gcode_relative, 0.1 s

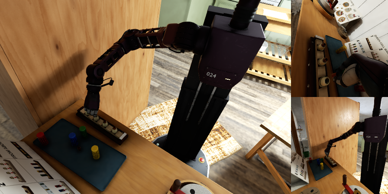R 298 -479 88, 8 -16 -98, 88 47 0, 1, tips 13 28 104, 14 47 106, 6 37 54, -8 34 49, -18 33 44. Base. Camera 742 -117 739, -70 -19 -69, -34 94 8

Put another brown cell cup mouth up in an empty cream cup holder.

G91 G1 X-2.8 Y-1.0 Z-2.2 A0.0 B0.0 C0.0 S0.0
